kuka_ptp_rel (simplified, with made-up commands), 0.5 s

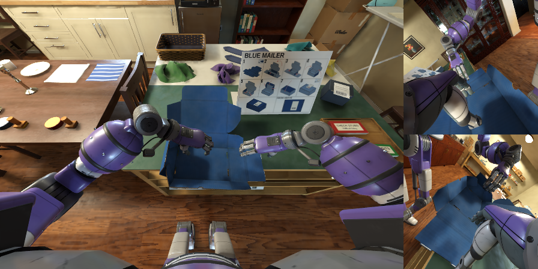R joints 12 55 -18 109 86 -64 -74, 336 -228 57, 14 4 -99, 5 100 5, 96, tips 16 -12 123, 21 105 124, 4 107 125, -13 107 122. L joints 35 35 -42 120 68 -71 -37, 318 16 118, 3 -12 -99, 0 99 -12, 55, tips 15 -11 125, 21 -80 126, 4 -82 125, -13 -85 122. Torso joints 516. Base. Head 0 57. Camera 100 -1 578, 54 0 -84, 0 -100 0

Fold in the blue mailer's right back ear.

R: PTP_REL {A1 6.76, A2 -2.27, A3 6.16, A4 -27.03, A5 19.06, A6 -10.53, A7 -14.26}
L: PTP_REL {A1 -1.54, A2 -4.91, A3 -6.75, A4 -12.94, A5 -8.62, A6 6.68, A7 -10.04}
L: GRIP(59.7)
L: SET_thumb({thumb_x 0.0, thumb_y -3.9, thumb_z -0.1})
L: SET_ring({ring_x 0.0, ring_y -0.2, ring_z -1.0})
